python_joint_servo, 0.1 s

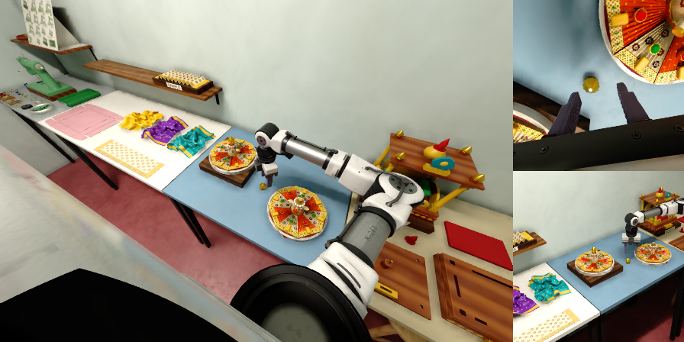R joints 27 87 -92 109 86 -91 -54, 663 214 883, 1 -3 -100, -70 -72 1, 53. Torso joints 653. Base. Camera 240 37 1442, 59 31 -74, 47 -88 0
arm.servo_j([0.473, 1.516, -1.600, 1.905, 1.494, -1.585, -0.936])
arm.gripper.move(0.053)
torso.move(0.653)
base.move(0.000, 0.000, 0.000)

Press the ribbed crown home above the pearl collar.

arm.servo_j([0.442, 1.485, -1.611, 1.861, 1.476, -1.560, -0.956])
